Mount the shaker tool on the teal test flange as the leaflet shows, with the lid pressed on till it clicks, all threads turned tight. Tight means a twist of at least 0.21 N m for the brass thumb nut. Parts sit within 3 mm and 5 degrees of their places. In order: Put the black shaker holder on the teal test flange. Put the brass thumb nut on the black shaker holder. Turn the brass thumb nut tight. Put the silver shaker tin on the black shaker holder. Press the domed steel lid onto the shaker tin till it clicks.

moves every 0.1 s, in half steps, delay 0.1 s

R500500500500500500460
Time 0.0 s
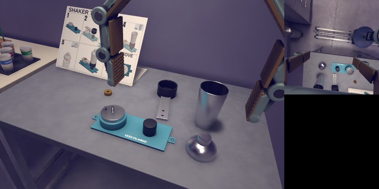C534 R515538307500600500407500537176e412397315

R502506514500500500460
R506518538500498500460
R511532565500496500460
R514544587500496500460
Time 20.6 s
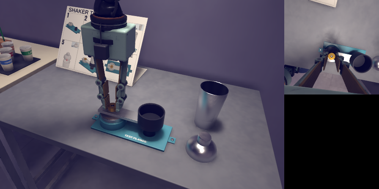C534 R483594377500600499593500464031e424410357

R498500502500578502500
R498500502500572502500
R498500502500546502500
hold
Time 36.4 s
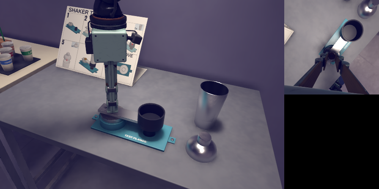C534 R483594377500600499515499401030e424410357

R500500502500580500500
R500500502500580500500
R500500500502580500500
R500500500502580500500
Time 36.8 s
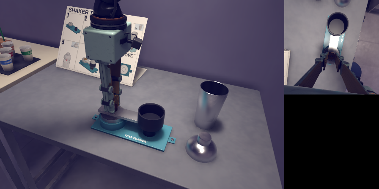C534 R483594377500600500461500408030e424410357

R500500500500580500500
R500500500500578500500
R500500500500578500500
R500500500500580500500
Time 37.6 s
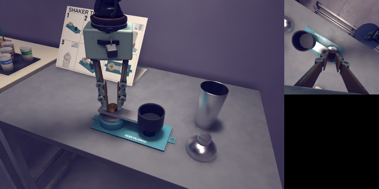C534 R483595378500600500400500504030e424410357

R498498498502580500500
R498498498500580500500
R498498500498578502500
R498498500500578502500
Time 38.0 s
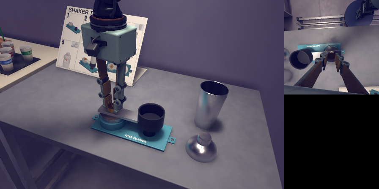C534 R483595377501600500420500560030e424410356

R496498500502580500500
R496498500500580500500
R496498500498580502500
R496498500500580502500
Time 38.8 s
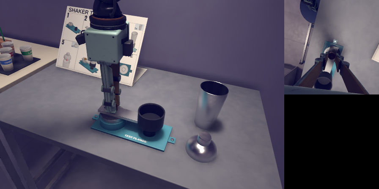C534 R483595377501600499528500596030e424410357

R496498502502578502500
R496498502502578502500
R496498502502580502500
R498498502502580500500
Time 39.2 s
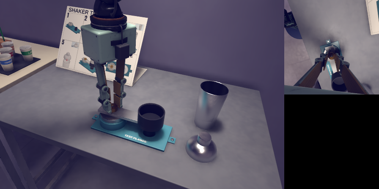C534 R483595377500600499577500564030e424410357

R498498502502580500500
R498498502502580500500
R498498502502578500500
R498498502500578500500
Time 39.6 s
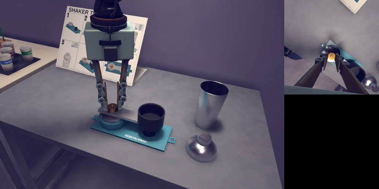C534 R483595377500600500600500508030e424410356

R498498502500580500500
R498498504502580500500
R498498502502580500500
R498498502502580500500
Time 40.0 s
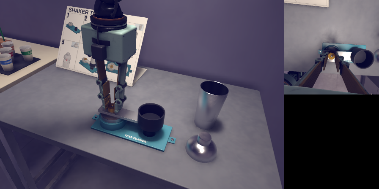C534 R483595377500600499587500450030e424410357

R500498502500574500510
R500498502500544500509
R500498502500514500500
hold
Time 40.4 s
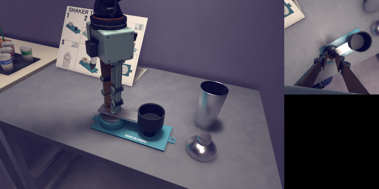C534 R483594378500600500552500415040e424410357

hold
R500500500502500500500
hold
R500500500500500500500
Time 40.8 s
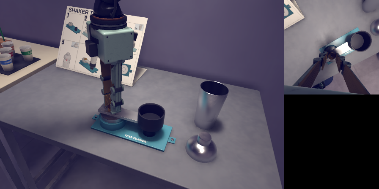C534 R483594377500600500552500414039e424410356

hold
hold
hold
R500500500500466500500
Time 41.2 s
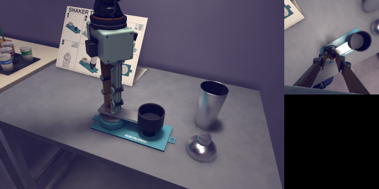C534 R483594377500600500552500414039e424410356

R500500500500434500500
R498500500500420500500
R500500500500420500500
R500500500500420500500
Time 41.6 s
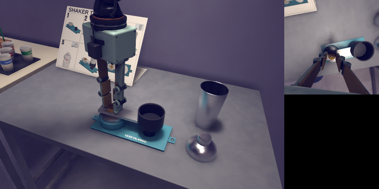C534 R483594377500600500581500441039e424410356

R500500500500422500500
R500500500500422500500
R500500500500420500500
R500500500500420500500
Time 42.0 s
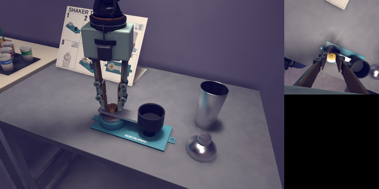C534 R483594377500600500600500497039e424410356

R500500500500422500500
R500500500500422500500
R500500500500420500500
R500500500500420500500
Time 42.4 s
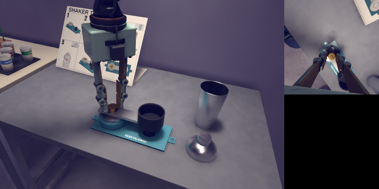C534 R483594377500600500584500555039e424410356

R500500500500422500500
R500500500500422500500
R500500500500422500500
R500500500498420500500
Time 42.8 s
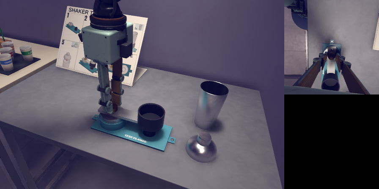C534 R483594378500600500538500593039e424410356

R500500500498420500500
R500500500500422500500
R500500498500422500500
R500500500500420500500
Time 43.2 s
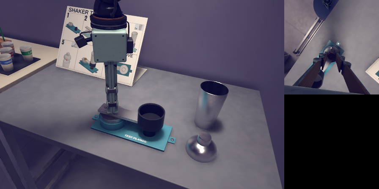C534 R483594378500600500479500598039e424410357

R500500502500420500500
R500500500500422500500
R500500500500422500500
R500500500500420500500
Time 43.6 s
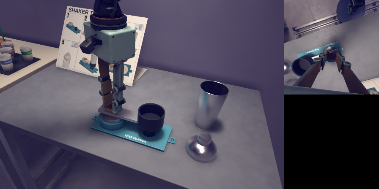C534 R483594378500600500427500568039e424410356

R500500500500420500500
R500500500500422500500
R500500500500422500500
R500500500500422500500
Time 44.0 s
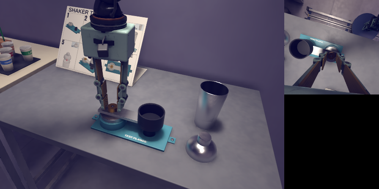C534 R483594378500600500401500515039e424410356

R500500500500420500500
R500500500500420500500
R500500500500422500500
R500500500500422500500
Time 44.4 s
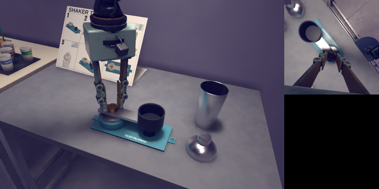C534 R483594378500600500410500456039e424410357

R500500500500420500500
R500500500500420500500
R500500500500422500500
R500500500500422500500
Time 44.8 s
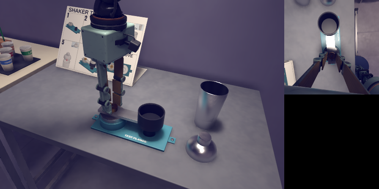C534 R483594378500600500451500413039e424410357

R500500500500422500500
R500500500500426500500
R500500500500454500500
R500500500500484500500
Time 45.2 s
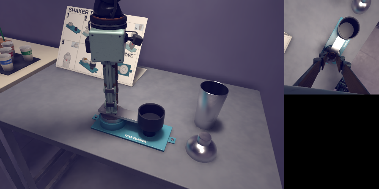C534 R483594378500600500507500400039e424410357

hold
R500500500500502500461
hold
hold
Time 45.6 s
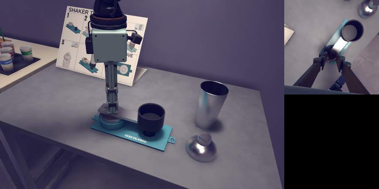C534 R483594378500600500515500401039e424410357

hold
hold
hold
hold
hold
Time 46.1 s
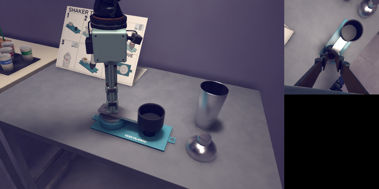C534 R483594377500600500514500401030e424410357

hold
hold
R500500502500532500500
R500500502500566500500
R500500502500580500500
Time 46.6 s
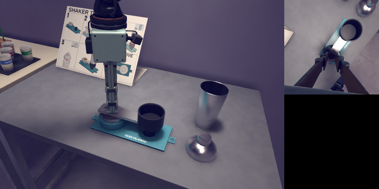C534 R483594377500600500505500400030e424410357

R500500502500580500500
R500500500500580500500
R500500500500580500500
R498500500500580500500
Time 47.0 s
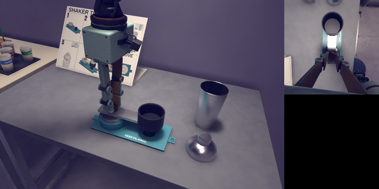C534 R483594377500600500448500415030e424410357

R498500500500580500500
R498500500500580500500
R498500500500580500500
R498500500500580500500
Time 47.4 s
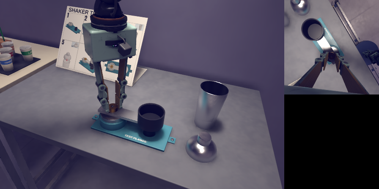C534 R483594377500600500408500460030e424410357

R498498500500578500500
R498498500502578500500
R498498500502580500500
R498498500500580500500
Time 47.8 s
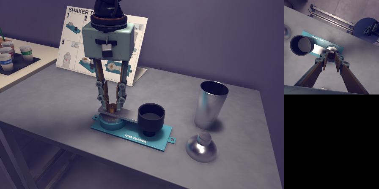C534 R483595377500600500402500519030e424410356

R498498500498578500500
R498498500500578500500
R498498500502580500500
R498498500500580500500
